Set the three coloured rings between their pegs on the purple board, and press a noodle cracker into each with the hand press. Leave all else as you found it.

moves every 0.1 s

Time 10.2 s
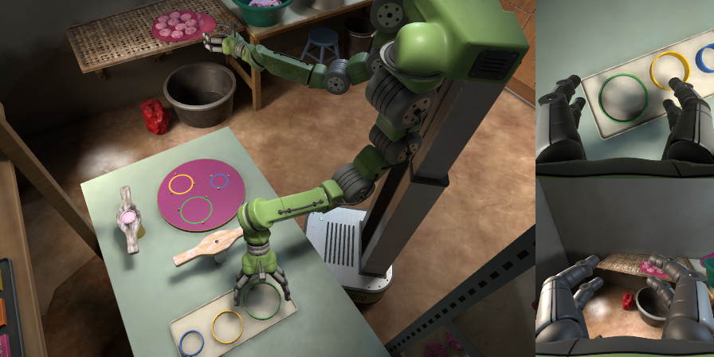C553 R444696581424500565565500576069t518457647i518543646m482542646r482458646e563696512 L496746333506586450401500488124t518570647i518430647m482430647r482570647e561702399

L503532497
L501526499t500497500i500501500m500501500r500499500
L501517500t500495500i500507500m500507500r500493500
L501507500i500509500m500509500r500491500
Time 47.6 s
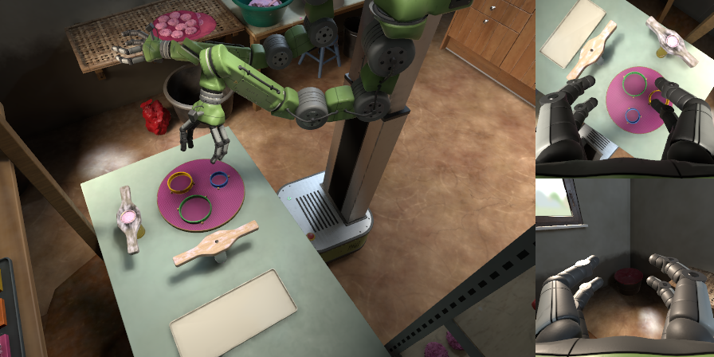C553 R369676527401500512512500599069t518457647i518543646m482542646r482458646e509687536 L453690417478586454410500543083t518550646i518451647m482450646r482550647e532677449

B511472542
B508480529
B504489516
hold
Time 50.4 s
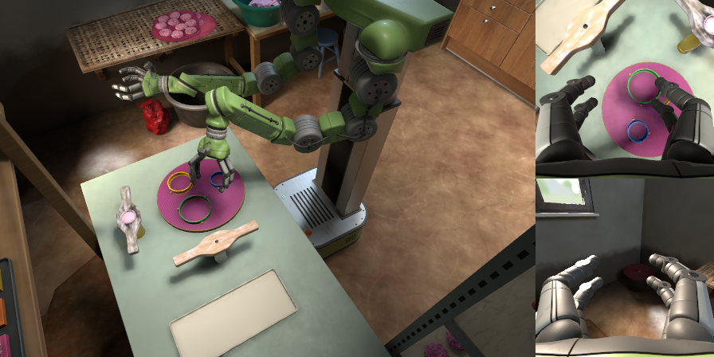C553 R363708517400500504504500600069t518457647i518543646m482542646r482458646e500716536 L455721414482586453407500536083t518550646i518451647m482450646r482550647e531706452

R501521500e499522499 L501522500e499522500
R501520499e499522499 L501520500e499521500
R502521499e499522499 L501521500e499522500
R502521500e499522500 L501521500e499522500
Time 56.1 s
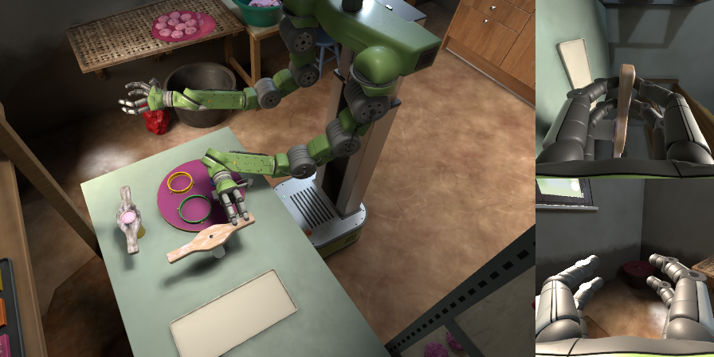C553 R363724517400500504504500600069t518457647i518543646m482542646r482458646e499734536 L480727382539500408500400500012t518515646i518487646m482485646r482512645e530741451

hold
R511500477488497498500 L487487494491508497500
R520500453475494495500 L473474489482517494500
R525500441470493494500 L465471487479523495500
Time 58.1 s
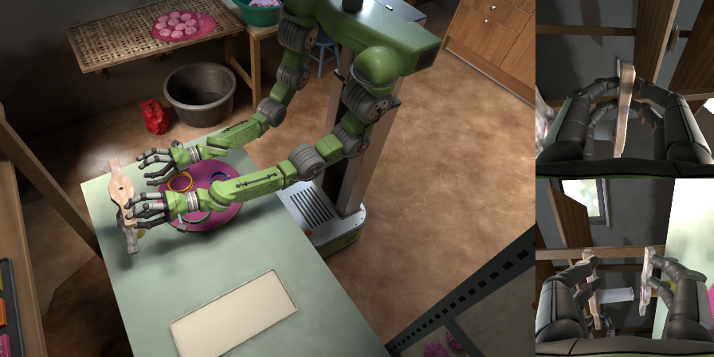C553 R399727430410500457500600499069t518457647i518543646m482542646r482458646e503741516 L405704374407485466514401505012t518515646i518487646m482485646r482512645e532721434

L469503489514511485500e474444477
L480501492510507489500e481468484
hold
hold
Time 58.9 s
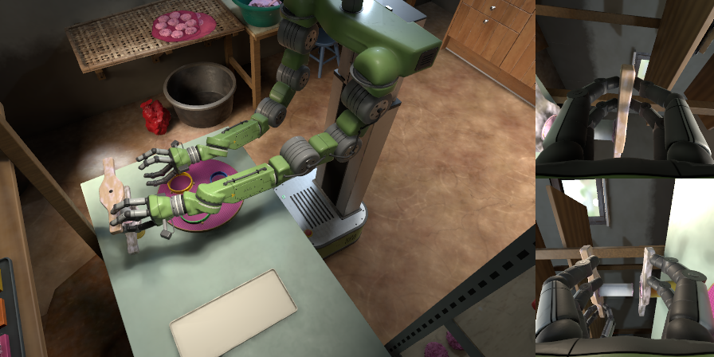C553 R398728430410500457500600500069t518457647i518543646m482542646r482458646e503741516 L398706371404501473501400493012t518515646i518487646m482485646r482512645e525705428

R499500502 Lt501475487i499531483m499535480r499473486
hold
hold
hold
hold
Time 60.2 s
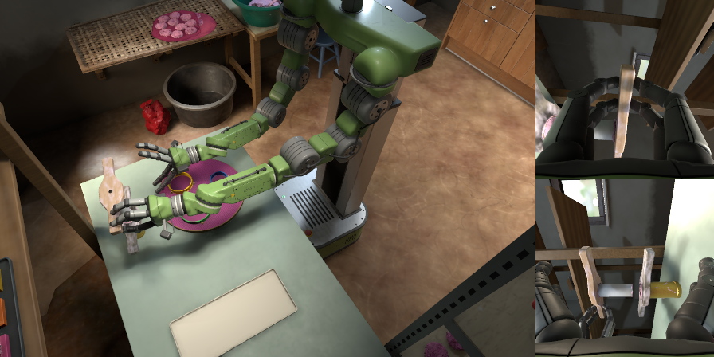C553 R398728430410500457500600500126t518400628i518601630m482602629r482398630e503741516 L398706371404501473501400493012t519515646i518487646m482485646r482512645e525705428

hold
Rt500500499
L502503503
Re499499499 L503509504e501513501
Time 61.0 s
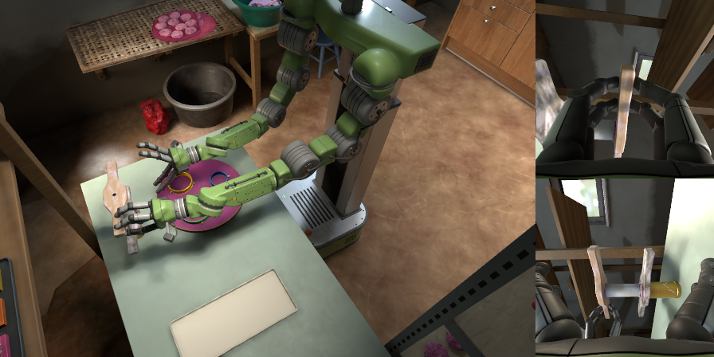C553 R398728430410500457500600500126t518400627i518602629m482602629r482398629e503742516 L399712372404501473501400492012t519515646i518487646m482485646r482512645e526711429

L501504501
Lt500475486m500535478
L501499502
hold
hold
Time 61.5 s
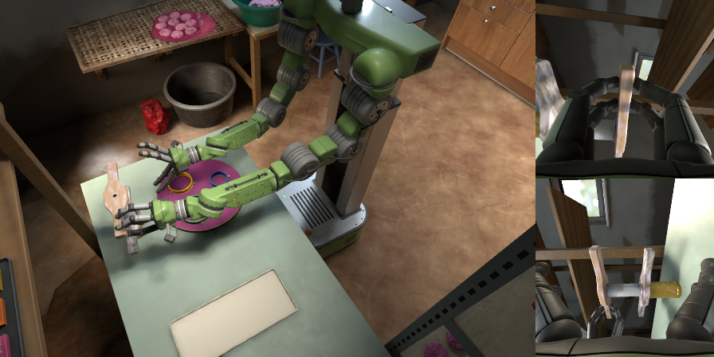C553 R398728430410500457500600500126t518400627i518602629m482602629r482398629e503742516 L399713372404501473502400492012t518515646i518487646m482485646r482513645e526712429

hold
R500498497 L501499501500500500500t500483492i500521490m500524488r500481492
R500498494 L501498501t500496498i500505498m500506498r500495498
R499498492500499500500 Lt500501500i500499500m500499500r500501500
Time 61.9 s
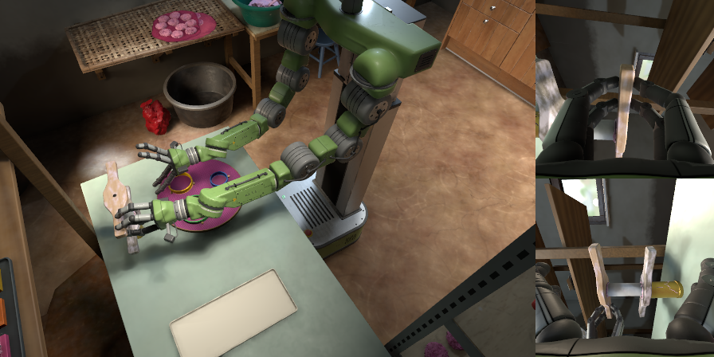C553 R398728428410500457500600500126t518400627i518602629m482602629r482398629e503741515 L399713372404501473501400492014t518516646i518486646m482484646r482514646e526712429

R499498492 Lt500501500i500499500m500499500r500501500
R499497492 Lt500501500i500499500m500499500r500501500
R500498493 Lt500502500i500498500m500499500r500502500
R500498496 Lt500507500i500491500m500494500r500508500
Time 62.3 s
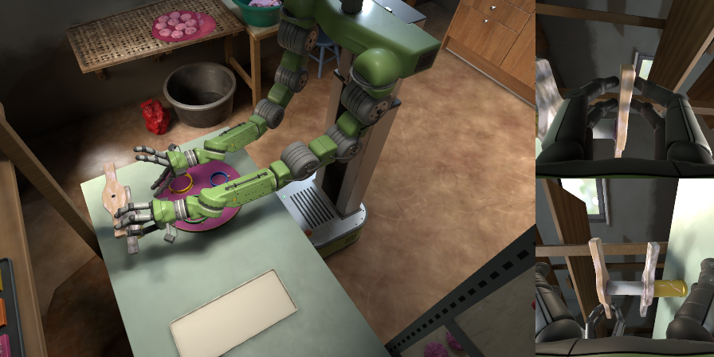C553 R397727425410500457500600500126t518400627i518602629m482602629r482398629e501740512 L399713372404501473501400492019t518518646i518484646m482482646r482516646e526712429

R501499499 Lt500510500i500488500m500490500r500511500
Lt500507500i500491500m500492500
Li500495500r500506501
hold
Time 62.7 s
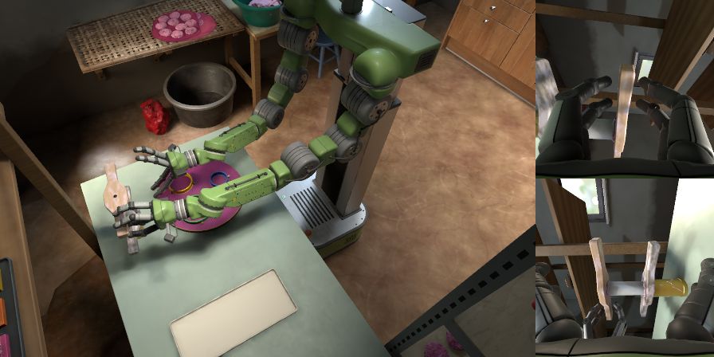C553 R397727424410500457500600500126t518400627i518602629m482602629r482398629e501740512 L399713372404501473501400492037t518526646i518474646m482473646r482526646e526712429

hold
hold
hold
L500497502
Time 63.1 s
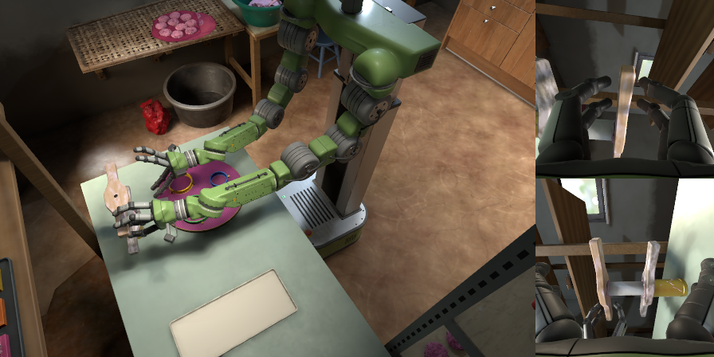C553 R397727424410500457500600500126t518400627i518602629m482602629r482398629e501740512 L399713372404501473501400492037t518526646i518473646m482473646r482527647e526712429

hold
hold
R501499501
L501499502
L503499502
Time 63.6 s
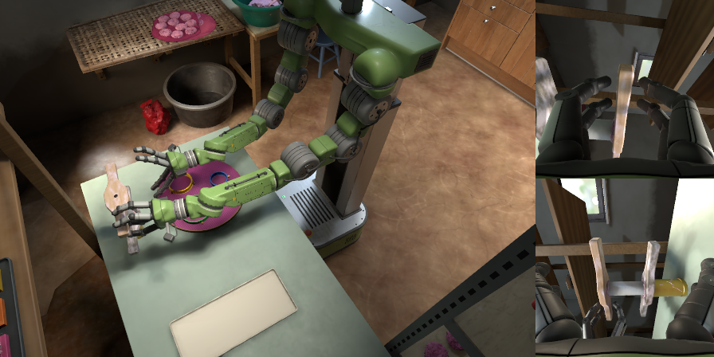C553 R397727424410500457500600500126t518400627i518602629m482602629r482398629e501740512 L399712372404501473501400492037t518526646i518473646m482473646r482527647e525712429

L515499505
L529500508
L535504510499500500500
L533511508498500500500
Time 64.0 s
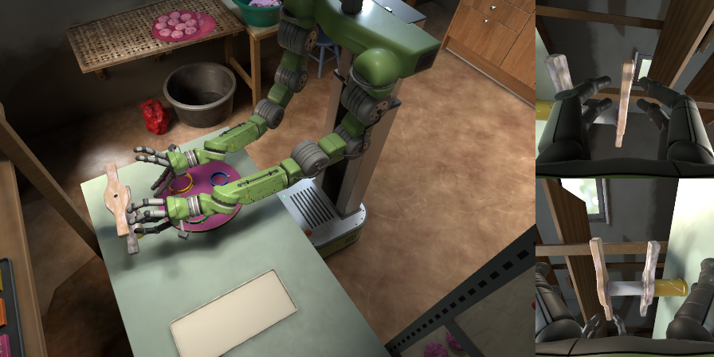C553 R398727424410500457500600500126t518400627i518602629m482602629r482398629e501740512 L409714375404501473501400493037t518526646i518473646m482473646r482527647e534714433

L526529504495500499500
L520543500493500499500
L511533500
L505512500
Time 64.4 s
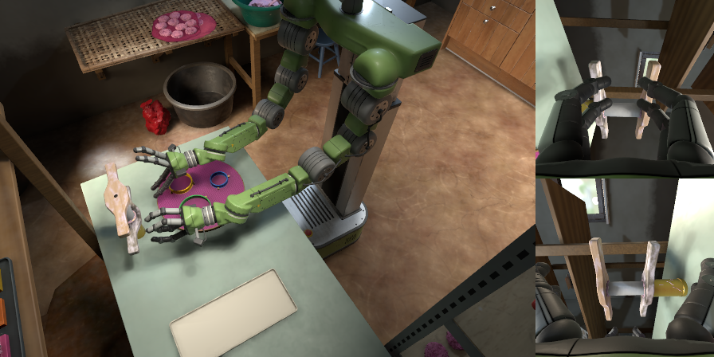C553 R397727424410500457500600500126t518400627i518602629m482602629r482398629e501740512 L416726375404500473500400499037t518526646i518473646m482473646r482527647e541726436

L501499501
hold
hold
Lt500501500i500499500m500499500r500501500
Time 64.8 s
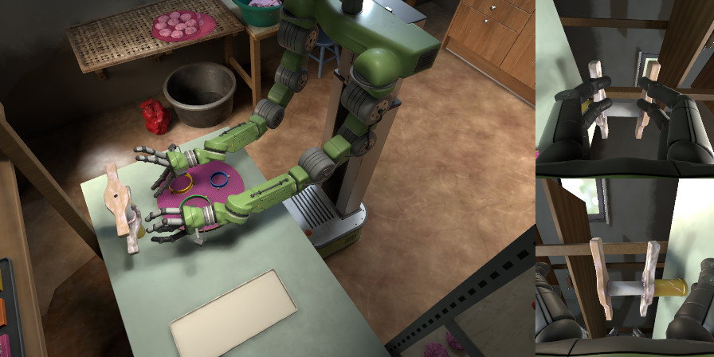C553 R397727424410500457500600500126t518400627i518602629m482602629r482398629e501740512 L416727375404500473500400499038t518527646i518473646m482473646r482527647e541726436

Lt500512502i500488502m500488502r500512502
Lt500537501i500463501m500463501r500537501
Lt500557492i500445493m500445493r500555493
Lt500559479i500438480m500438480r500562480
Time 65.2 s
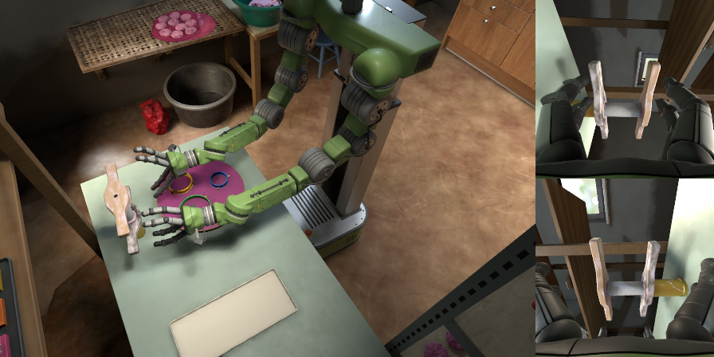C553 R397727424410500457500600500126t518400627i518602629m482602629r482398629e501740512 L416727375404500473500400499126t518573645i518431646m482431646r482569647e541726436

Lt500539480i500457480m500457480r500543480
Li500477486
Lt500510492m500492494
hold
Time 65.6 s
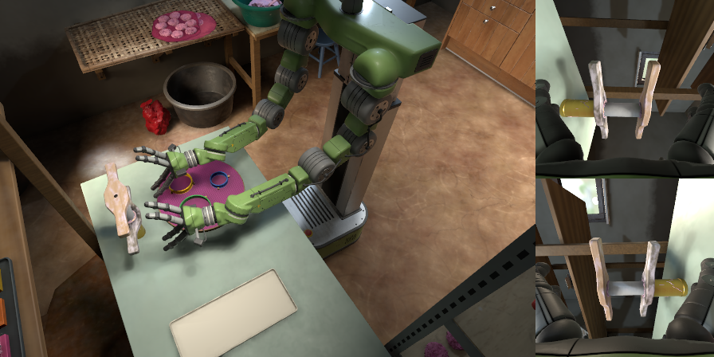C553 R397727424410500457500600500126t518400627i518602629m482602629r482398629e501740512 L416727375404500473500400499126t518600628i518398629m482398629r482601629e541726436

Lr500501499
R500499501t500503503i500497502m500497502r500503502 Lt500498501i500502501m500503502r500498501
R494499498t500502502i500498502m500498502r500502502 L494499499t500499501m500502502r500498501
R487499495499499500500t500505504i500493505m500493505r500507505 L487499497499499500500t500496503i500507505m500507505r500494505
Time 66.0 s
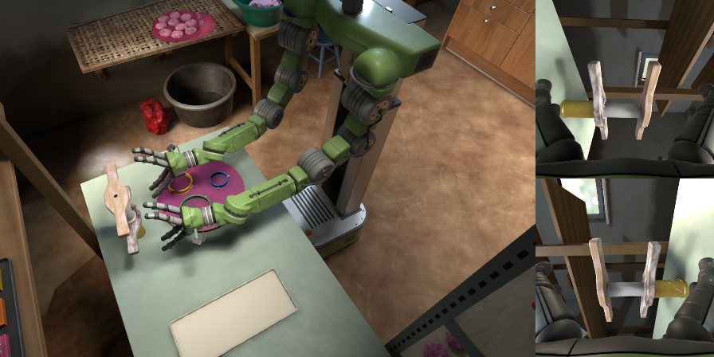C553 R396727424410500457500600500126t518402629i518601630m482600630r482400630e500739511 L414726375404500473500400499126t518600628i518401631m482400630r482600630e540726435

R482500493i500497502m500496503r500505503 L482500496t500496503i500504502m500505502r500496502
R481500493500499500500t500506505i500494503m500494503r500506503 L482501497t500494505i500506503m500506503r500492504
R482499493500499500500i500491505m500491505r500504501 L483500497500499500500t500495504i500505502m500504502r500491505
R483499493500499500500t500506505i500490506m500495502r500506503 L483499497t500494505i500507504m500505503r500494503
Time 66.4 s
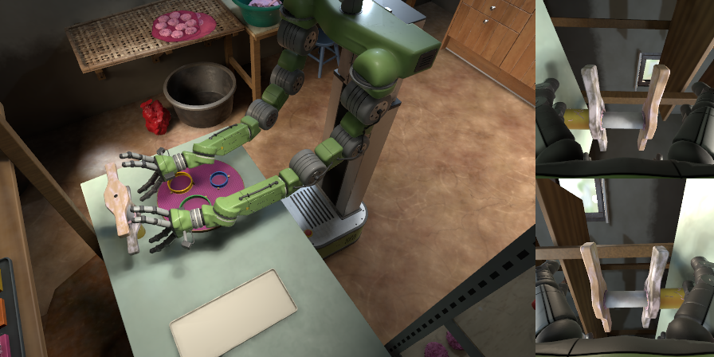C553 R388727420411500455500600500126t518408634i518592636m482591636r482408634e495736507 L407727373404500471500400500126t518593633i518408634m482407634r482591636e533725432

R483500494500499500500i500491506m500492505r500505503 L483500497500499500500t500490508i500506505m500505504r500495504
R483500494500499500500t500504503i500494504r500505504 L484500497t500496503m500505503r500496503
R488500496t500504503i500495504 L489500498500499500500t500496503i500504503m500505504r500496503
R494499498500499500500t500504503i500495503m500496503r500504503 L494498499t500496503i500506504m500506504r500495504
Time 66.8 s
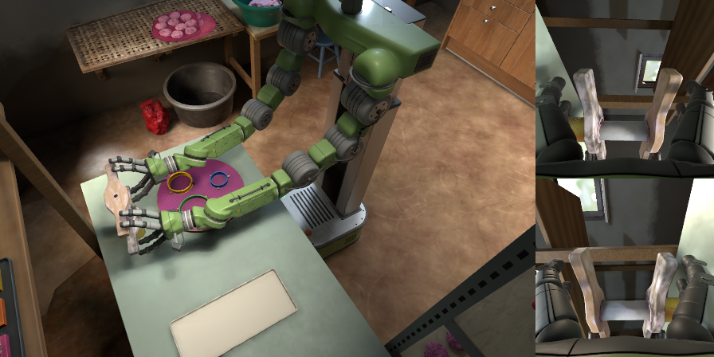C553 R381728417411500454500600500126t518413638i518584641m482586639r482413638e490733504 L400728371405500470500400500126t518587639i518414639m482413638r482586639e527724430

R499499500t500504503i500494503m500496503r500504503 Lt500496503i500506504r500495503
Rt500504503i500494504m500496503r500504503 L501498501t500496503i500505503m500505503r500495503
Rt500504503m500495503r500504503 Lt500496502i500505503m500505503r500494503
Rt500504503i500496503m500495503r500505503 Lt500496502i500505503
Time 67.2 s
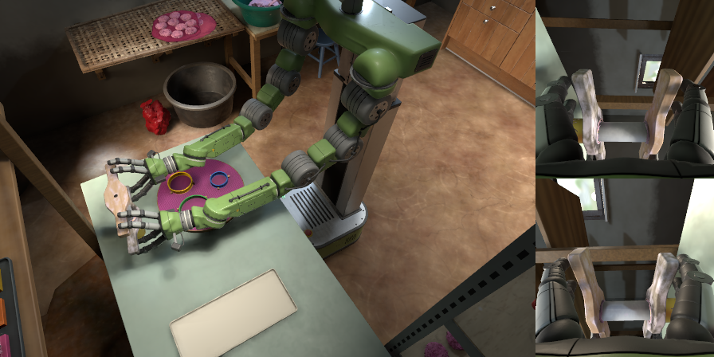C553 R381727417411500454500600500126t518418642i518579644m482581643r482417642e489732503 L400727371405500470500400500126t518581642i518420643m482419642r482580643e527723430

Rt500504503i500498501m500495503r500505503 Lt500496503i500505503m500504503r500497503
Rt500505502m500496502r500505503 Li500505503m500504503r500497502
Rt500505503m500495503r500505503 Lt500497501i500505502m500504502r500496502
Rt500504502m500495502r500505503 Lt500496502i500501500m500506503r500493502
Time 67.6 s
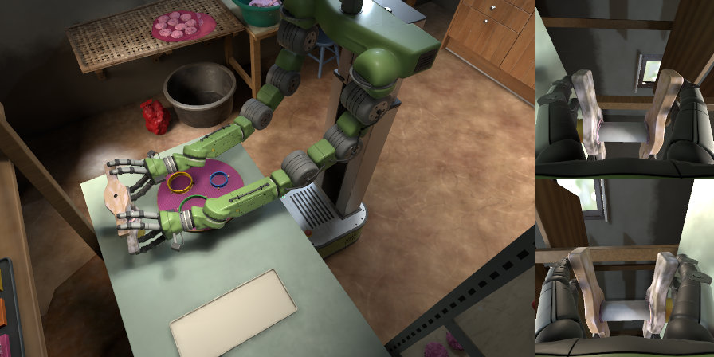C553 R381727417411500454500600500126t518423645i518578645m482576646r482422645e489732503 L400727371405500470500400500126t518577645i518424645m482423645r482577645e527723430

Rt500498499r500501500 Lt500501499m500506502r500499500
Rt500504501i500489504m500493503r500508503 Lt500500499i500503501m500502501r500498501
Rt500511503i500479506m500484505r500517505 Lt500493502i500514505m500512504r500490504
Rt500518505i500471507m500474506r500528507 Lt500486505i500523507m500522506r500478507
Ri500476506r500527507 Lt500484505i500528507m500527506r500472507
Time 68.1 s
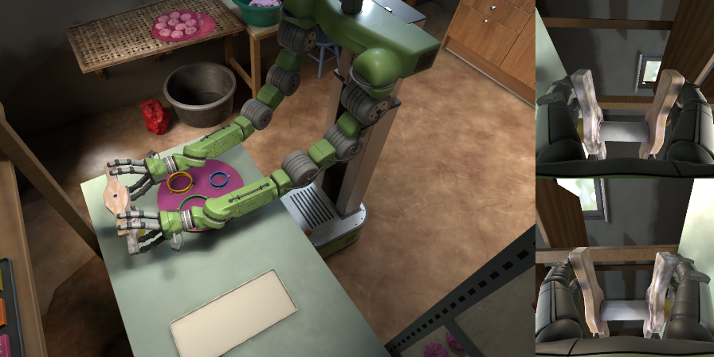C553 R381727417411500454500600499126t518425645i518571647m482572647r482425645e489732503 L400727371405500470500400500126t518576645i518425645m482425646r482576645e527723430

Ri500478506 Lt500485505
R501498501 Lm500526506
Ri500477506 Lm500525506r500475506
Li500525506
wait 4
R501498501
hold
hold
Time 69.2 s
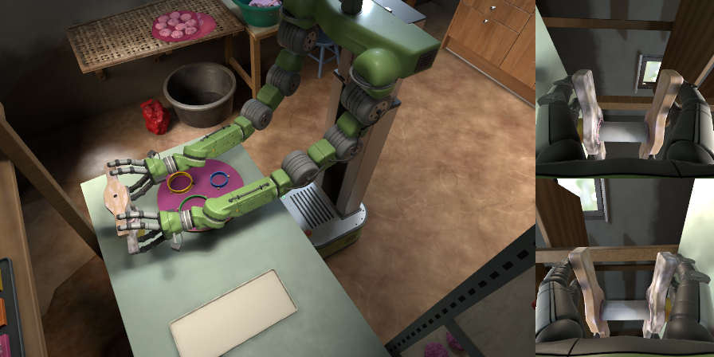C553 R381727417411499454500600500126t518425645i518573646m482572647r482425645e489732503 L400728371405500470500400499126t518575645i518426646m482427646r482574646e527723430

R501485501 L501485502
R501472501 L501472502
R502463503 L502463503
R506468507 L505468507499501500500
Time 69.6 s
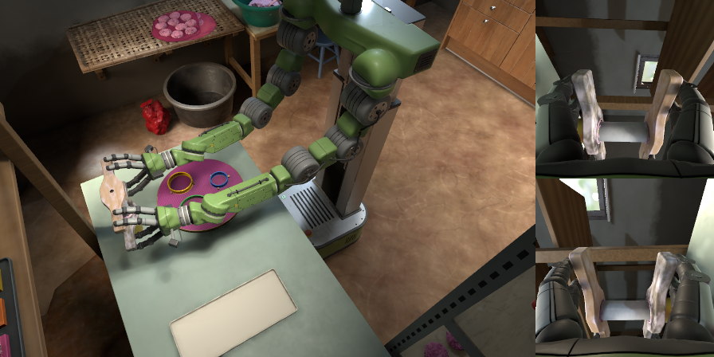C553 R381719417411500454500600500126t518425645i518573646m482573646r482425646e489729503 L400720371405500470500400499126t519574645i518426646m482427646r482574646e527716430

R515473517499503499500 L510473515498504500500
R526480527500507499500t500516505i500477506 L515480524498507501500
R535487537500510500500 L519488532499510501500
R540490543499511500500 L522491538499512501500
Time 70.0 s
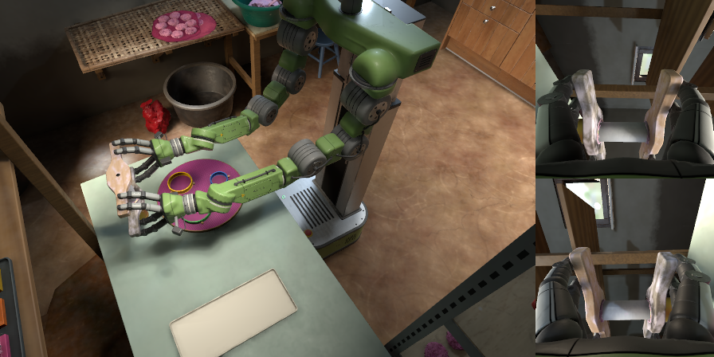C553 R390711427408500462500600500126t518426645i518573646m482573646r482426646e497732509 L405712379402500478500400499126t519574645i518426646m482427646r482574646e533713433

R543493545499511500500 L524493541498512500500
R543493546500512500500 L524493542498512501500
R543493545500512500500 L523494542499513501500
R540494542500511500500 L521494540499512501500
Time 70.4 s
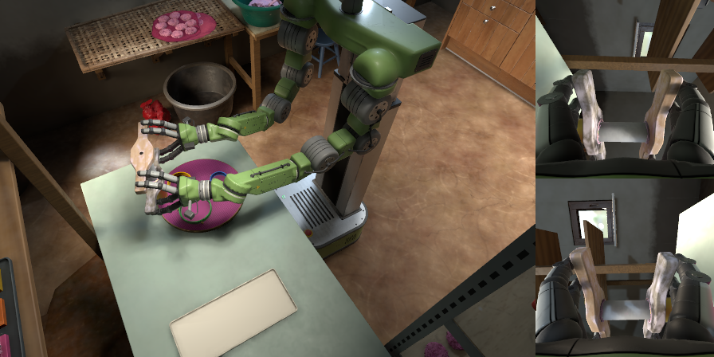C553 R408709446403500477500600500126t518426646i518574646m482573646r482426646e509739519 L415709397400501494500400499126t519574645i518426646m482427646r482574646e543716440

R526496527499507500500 L513495526499508501500
R510498511 L505497511
hold
L500500500
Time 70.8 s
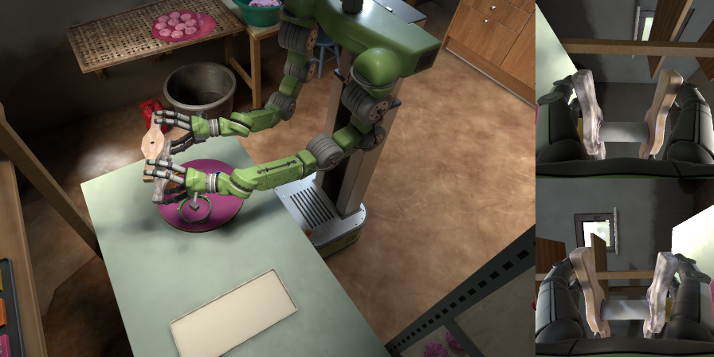C553 R414708453401500483500600500126t518426646i518574646m482573646r482426646e513740523 L418709403400500501500400499126t519574645i518426646m482427646r482574646e546717442

Lt500487504m500526506r500476506
hold
R503497502 L503497503
hold
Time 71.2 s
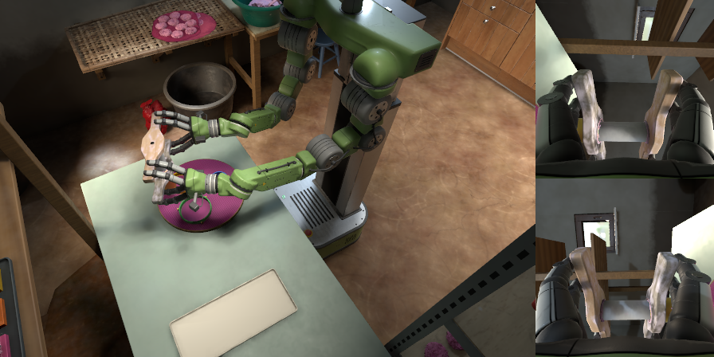C553 R414708453401500483500600500126t518426646i518574646m482573646r482426646e513740523 L418708403400500501500400500126t519574645i518426646m482427646r482574646e547717442

R502499501 L502498502499501501500
hold
hold
L501498501499500501500
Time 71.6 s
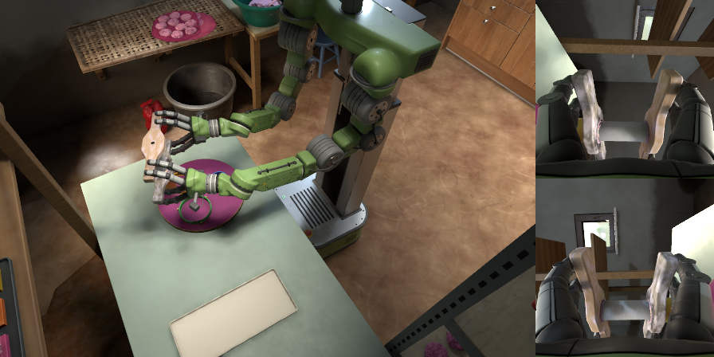C553 R414708453401500483500600500126t518426646i518574646m482573646r482426646e514740524 L418708403400500501500400500126t519574645i518426646m482427646r482574646e547717442

R501498501 B496500500
B486500501
B470500502
B455499504
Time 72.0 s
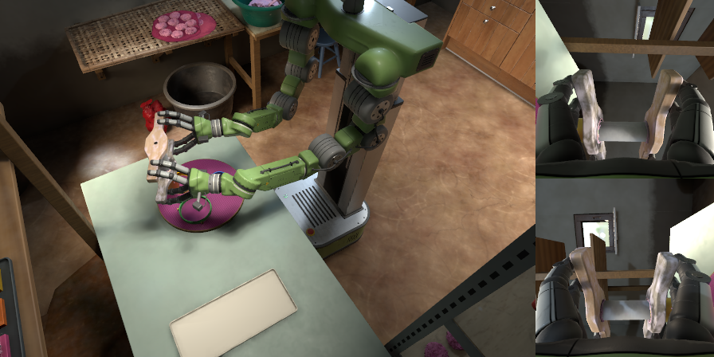C553 R418709455401500483500600500126t518426646i518574646m482573646r482426646e519740526 L422710405400501501499400500126t519574645i518426646m482427646r482574646e552717445

B445499504
Lm500527506 B440499505
R501499501500500499500 B441499504
Rm500474506r500524506 B447499504
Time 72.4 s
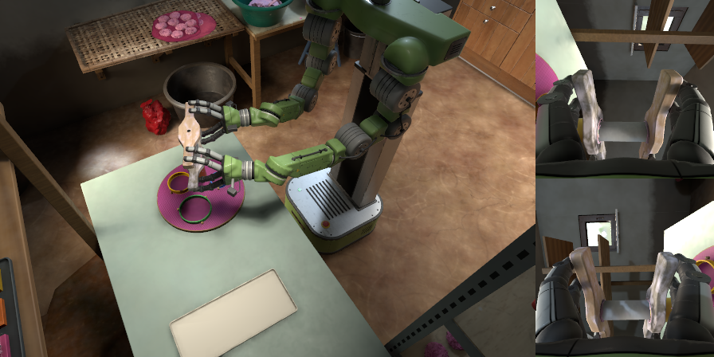C553 R442708466402499482500600499126t518426646i518574646m482573646r482426646e539740537 L446707416400500499500400500126t519574645i518426646m482427646r482574646e574718456

B457499503
B471499502
B487499501
hold
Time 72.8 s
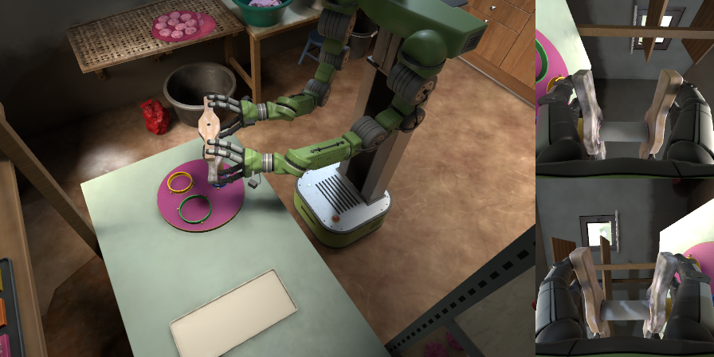C553 R454708472402500481500600499126t518426646i518574646m482573646r482426646e550740544 L459707422400500499500400500126t519574645i518426646m482427646r482574646e585718463

hold
hold
hold
hold
